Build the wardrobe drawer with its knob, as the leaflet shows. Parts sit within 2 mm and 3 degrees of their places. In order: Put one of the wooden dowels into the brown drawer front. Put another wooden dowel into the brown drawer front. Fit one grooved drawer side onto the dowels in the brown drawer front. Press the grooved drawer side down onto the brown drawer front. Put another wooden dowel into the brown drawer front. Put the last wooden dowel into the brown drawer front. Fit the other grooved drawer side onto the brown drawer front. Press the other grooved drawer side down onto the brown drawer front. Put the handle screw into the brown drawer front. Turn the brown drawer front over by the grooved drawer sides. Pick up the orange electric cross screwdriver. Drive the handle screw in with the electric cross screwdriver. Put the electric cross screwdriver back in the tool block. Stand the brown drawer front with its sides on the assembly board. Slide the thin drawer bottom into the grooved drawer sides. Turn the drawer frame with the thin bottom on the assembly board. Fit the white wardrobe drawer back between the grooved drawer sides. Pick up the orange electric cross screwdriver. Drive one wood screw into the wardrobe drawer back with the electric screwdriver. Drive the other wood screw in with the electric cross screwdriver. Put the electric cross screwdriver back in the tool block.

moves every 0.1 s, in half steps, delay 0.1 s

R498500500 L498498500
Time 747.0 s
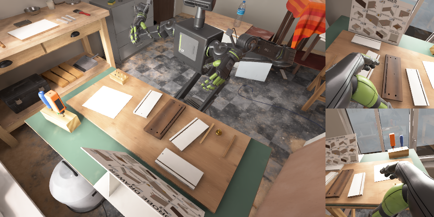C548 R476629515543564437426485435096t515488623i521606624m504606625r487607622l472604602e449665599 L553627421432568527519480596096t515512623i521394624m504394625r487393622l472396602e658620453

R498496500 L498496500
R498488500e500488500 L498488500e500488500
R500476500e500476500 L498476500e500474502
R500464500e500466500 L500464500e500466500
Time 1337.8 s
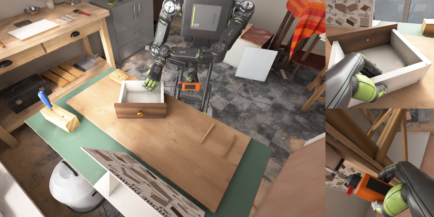C548 R546675459483455413506588453035t511521624i523571625m505572625r490543556l478542551e496672554 L478672459445584496501505600009t516464624i520440626m503440625r488418623l470412610e581629477

hold
hold
hold
hold
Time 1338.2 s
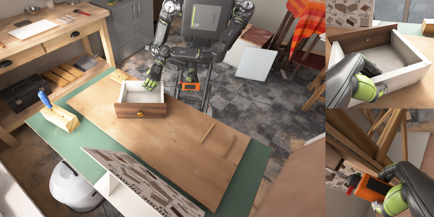C548 R546675459483455413506588453035t511521624i523571625m505572625r490543556l478542551e496672554 L478672459445584496501505600008t516464624i520440626m503440625r488418623l470412610e581629477

hold
hold
hold
hold
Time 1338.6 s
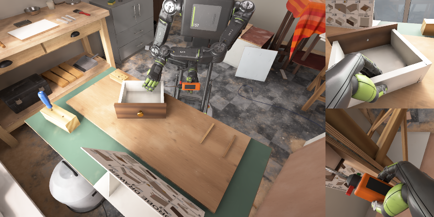C548 R546675459483455413506588453035t511521624i523571625m505572625r490543556l478542551e496672554 L478672459445584496501505600008t516464624i520440626m503440625r488418623l470412610e581629477

hold
hold
hold
hold
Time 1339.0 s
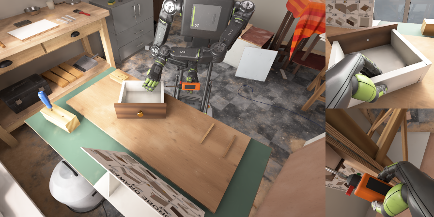C548 R546675459483455413506588453035t511521624i523571625m505572625r490543556l478542551e496672554 L478672459445584496501505600008t516464624i520440626m503440625r488418623l470412610e581629477

hold
hold
hold
hold
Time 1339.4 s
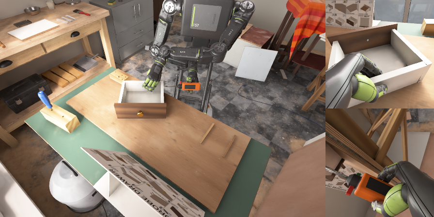C548 R546675459483455413506588453035t511521624i523571625m505572625r490543556l478542551e496672554 L478672459445584496501505600008t516464624i520440626m503440625r488418623l470412610e581629477

hold
hold
L516500490
hold
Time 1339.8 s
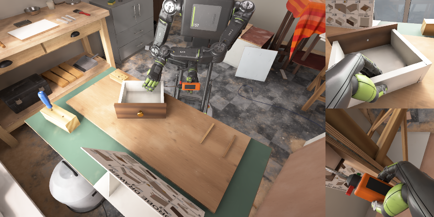C548 R546675459483455413506588453035t511521624i523571625m505572625r490543556l478542551e496672554 L478672459445584496501505600008t516464624i520440626m503440625r488418623l470412610e581629477

R488494498 L516498492
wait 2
L516498494
hold
R488496500
hold
L516500494
R488494500
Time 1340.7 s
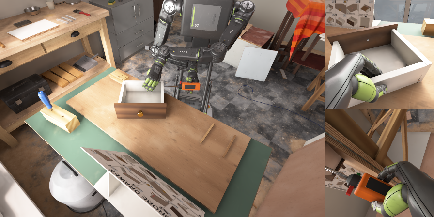C548 R546675459483454413506588453035t511521624i523571625m505572625r490543556l478542551e496672554 L478672459445584496501505600008t515464624i520440626m503440625r488418623l470412610e581629477

L516502494
L516504494
L516506494
L516508494
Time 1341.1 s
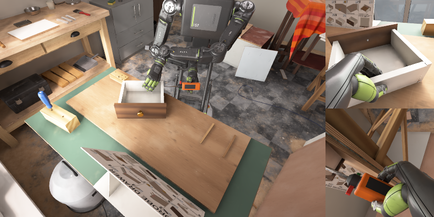C548 R546675459483454413506588453035t511521624i523571625m505572625r490543556l478542551e496672554 L478672459445584496501506600008t516464624i520440626m503440625r488418623l470412610e581629477

hold
L516510492
hold
R488496496
hold
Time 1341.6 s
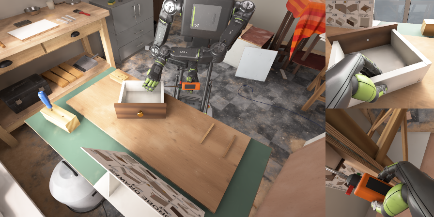C548 R546675459483454413506588453035t511521624i523571625m505572625r490543556l478542551e496672554 L478672459445583496501506600008t516464624i520440626m503440625r488418623l470412610e581629477

R488494496 L516510490
R488494496
hold
hold
hold
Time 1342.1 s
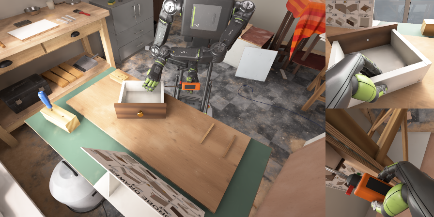C548 R546675459483454413506588453035t511521624i523571625m505572625r490543556l478542551e496672554 L478672459445583496501506600008t516464624i520440626m503440625r488418623l470412610e581629477

Rt508545480i498476493m500477491 L516510490
R486496498
R486496498498502502500
R486496498 L518510490
L518510488
R484496498498502502500
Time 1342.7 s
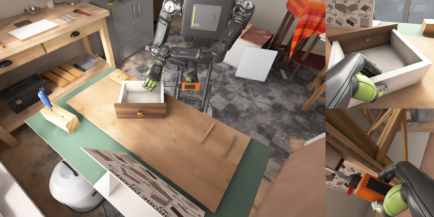C548 R546675459483455413507588453035t511521624i523571625m504572625r490543556l478542551e495672554 L478672459445583496501506600008t516464624i520440626m503440625r488418623l470412610e581629477

L520510488
R484496498498502504500t510546479
hold
L520510486
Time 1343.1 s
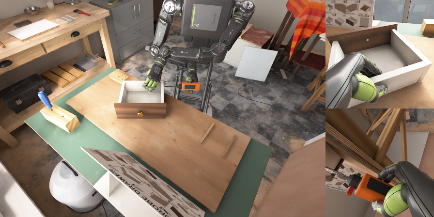C548 R546675459484455412507588454035t510522624i522571625m504572625r490543556l478542551e495671554 L478672459445583496501506600008t516464624i520440626m504440625r488418623l470412610e581629477

R484494496
hold
R482496496
hold
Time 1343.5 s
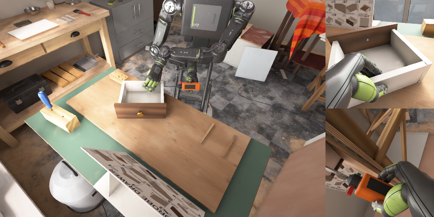C548 R546675459484455412507588454035t510522624i522571625m504572625r490543556l478542551e494671554 L478672459445583496501506600008t517464624i520440626m504440625r488418623l470412610e581629477

hold
hold
hold
hold
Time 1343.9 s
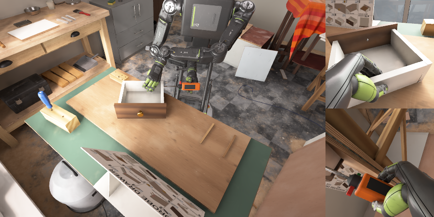C548 R546675459484455412507588454035t510522624i522571625m504572625r490543556l478542551e494671554 L478672459445583496501506600008t517464624i520440626m504440625r488418623l470412610e581629477

hold
hold
hold
hold
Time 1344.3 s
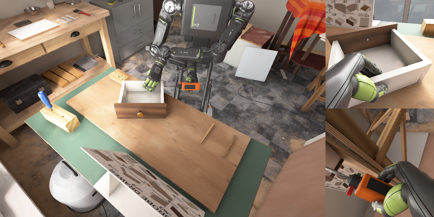C548 R546675459484455412507588454035t510522624i522571625m504572625r490543556l478542551e494671554 L478672459445583496501506600008t517464624i520440626m504440625r488418623l470412610e581629477

hold
hold
R482494498
hold
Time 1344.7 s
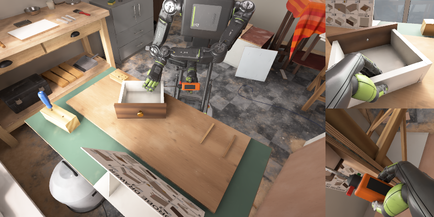C548 R546675459484455412507588454035t510522624i522571625m504572625r490543556l478542551e494671554 L478672459445583496501506600008t517464624i520440626m504440625r488418623l470412610e581629477

hold
R482496496
hold
hold
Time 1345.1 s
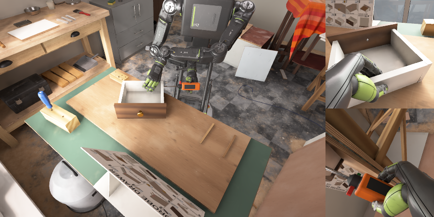C548 R546675459485455412507588454035t510522624i522571625m504572625r490543556l478542551e494671555 L478672459445583496501506600008t517464624i520440626m504440625r488418623l470412610e581629477

hold
hold
hold
hold
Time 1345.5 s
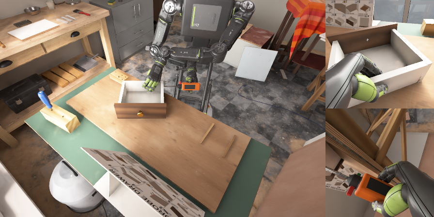C548 R546675459485455412507588454035t510522624i522571625m504572625r490543556l478542551e494671555 L478672459445583496501506600008t517464624i520440626m504440625r488418623l470412610e581629477

hold
hold
hold
hold
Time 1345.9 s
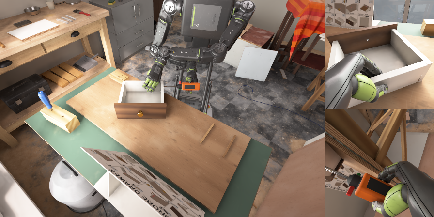C548 R546675459485455412507588454035t510522624i522571625m504572625r490543556l478542551e494671555 L478672459445583496501506600008t517464624i520440626m504440625r488418623l470412610e581629477

R482496498
hold
R482494496
R482494496
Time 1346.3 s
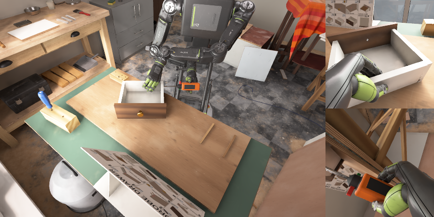C548 R545675459485455412507588454035t510522624i522571625m504572625r490543556l478542551e494671555 L478672459445583496501506600008t517464624i520440626m504440625r488418623l470412610e581629477

hold
hold
hold
hold
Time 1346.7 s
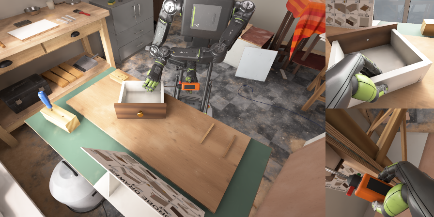C548 R545675459485455412507588454035t510522624i522571625m504572625r490543556l478542551e494671555 L478672459445583496501506600008t517464624i520440626m504440625r488418623l470412610e581629477

hold
hold
hold
hold
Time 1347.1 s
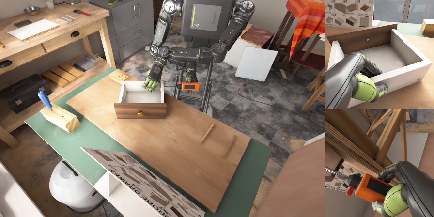C548 R545675459485455412507588454035t510522624i522571625m504572625r490543556l478542551e494671555 L478672459445583496501506600008t517464624i520440626m504440625r488418623l470412610e581629477

hold
hold
R482496498
hold
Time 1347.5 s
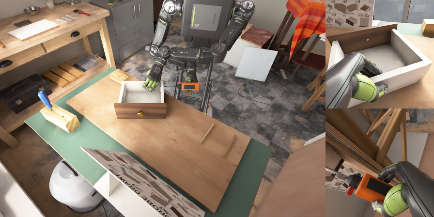C548 R545675459485455412507588454035t510522624i522571625m504572625r490543556l478542551e494671555 L478672459445583496501506600008t517464624i520440626m504440625r488418623l470412610e581629477

hold
R482494496
hold
hold
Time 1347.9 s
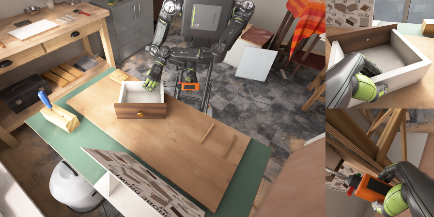C548 R545675459485455412507588454035t510522624i522571625m504572625r490543556l478542551e494671555 L478672459445583496501506600008t517464624i520440626m504440625r488418623l470412610e581629477

hold
hold
hold
hold
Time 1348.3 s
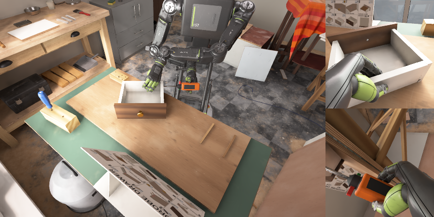C548 R545675459485455412507588454035t510522624i522571625m504572625r490543556l478542551e494671555 L478672459445583496501506600008t518464624i520440626m504440625r488418623l470412610e581629477

hold
hold
hold
hold
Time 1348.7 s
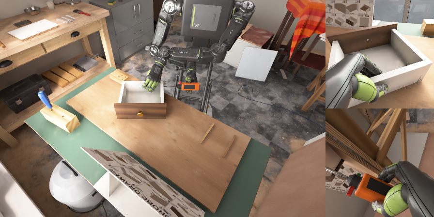C548 R545675459485455412507588454035t510522624i522571625m504572625r490543556l478542551e494671555 L478672459445583496501506600008t518464624i520440626m504440625r488418623l470412610e581629477

hold
hold
hold
hold
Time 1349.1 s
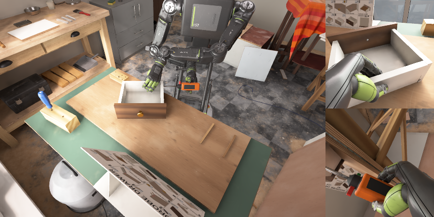C548 R545675459485455412507588454035t510522624i522571625m504572625r490543556l478542551e494671555 L478672459445583496501506600008t518464624i520440626m504440625r488418623l470412610e581629477

hold
hold
hold
hold
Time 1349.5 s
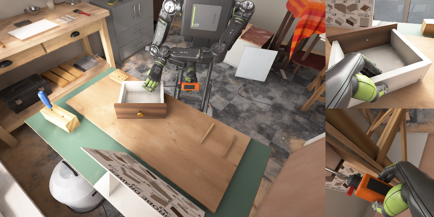C548 R545675459485455412507588454035t510522624i522571625m504572625r490543556l478542551e494671555 L478672459445583496501506600008t518464624i520440626m504440625r488418623l470412610e581629477

R484494498496504502500
hold
hold
R484496496
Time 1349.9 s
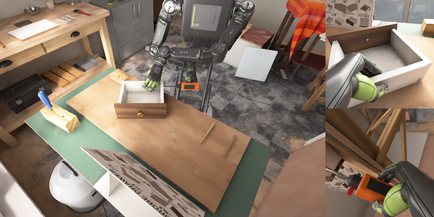C548 R545675459484455412508588454035t510522624i522571625m504572625r490543556l478542551e493671555 L478672459445583496501506600008t518464624i520440626m504440625r488418623l470412610e581629477

hold
hold
hold
R482494498
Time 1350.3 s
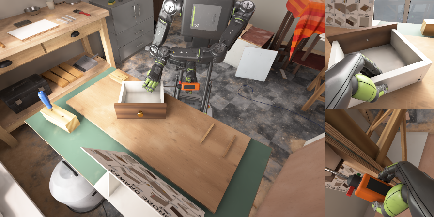C548 R545675459485455412508588454035t509522624i522571625m504572625r490543556l478542551e493671555 L478672459445583496501506600008t518464624i520440626m504440625r488418623l470412610e581629477

L522508488
R482496496
hold
hold
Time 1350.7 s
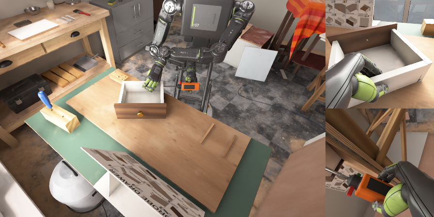C548 R545675459485455412508588454035t509522624i522571625m504572625r490543556l478542551e493671555 L478672459445583496501506600008t518464624i520440626m504440625r488418623l470412610e581629476

hold
R482494498
hold
hold
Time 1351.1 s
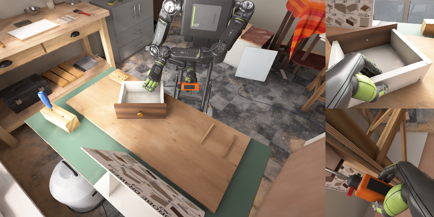C548 R545675459485455412508588454035t509522624i522571625m504572625r490543556l478542551e493671555 L478672458445583496501506600008t518464624i520440626m504440625r488418623l470412610e581629476

hold
hold
hold
hold
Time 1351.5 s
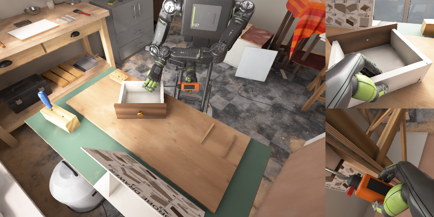C548 R545675459485455412508588454035t509522624i522571625m504572625r490543556l478542551e493671555 L478672458445583496501506600008t518464624i520440626m504440625r488418623l470412610e581629476

hold
hold
hold
hold
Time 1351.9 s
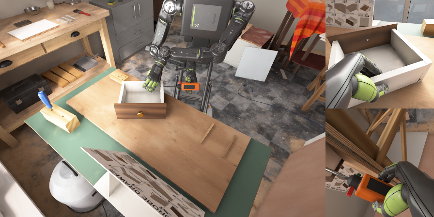C548 R545675459485455412508588454035t509522624i522571625m504572625r490543556l478542551e493671555 L478672458445583496501506600008t518464624i520440626m504440625r488418623l470412610e581629476

hold
hold
hold
hold
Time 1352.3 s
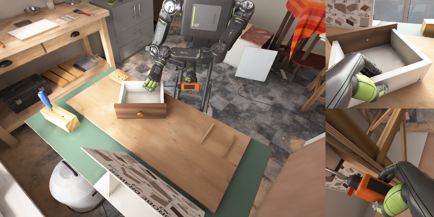C548 R545675459485455412508588454035t509522624i522571625m504572625r490543556l478542551e493671555 L478672458445583496501506600008t518464624i520440626m504440625r488418623l470412610e581629476

hold
hold
hold
hold
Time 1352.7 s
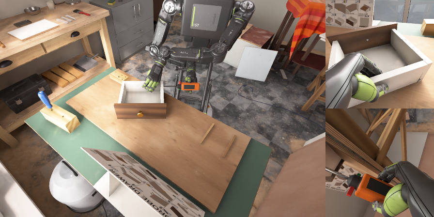C548 R545675459485455412508588454035t509522624i522571625m504572625r490543556l478542551e493671555 L478672458445583496501506600008t518464624i520440626m504440625r488418623l470412610e581629476

hold
hold
hold
R480494496
L522508488
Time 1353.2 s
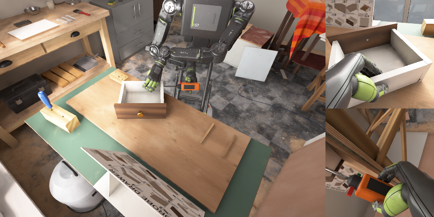C548 R545675459485456412508588454035t509522624i522571625m504572625r490543556l478542551e493671555 L478672458445583496501506600008t518464624i520440626m504440625r488418623l470412610e581629476

hold
R480496498 L524508488
hold
hold
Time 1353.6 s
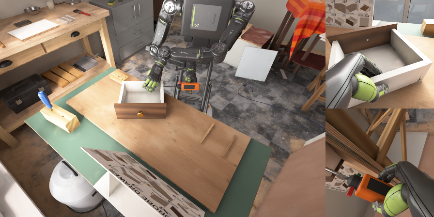C548 R545675459485456412508588454035t509522624i522571625m504572625r490543556l478542551e493671555 L478672458445583496502506600008t518464624i520440626m504440625r488418623l470412610e582629476

hold
hold
hold
R478494496
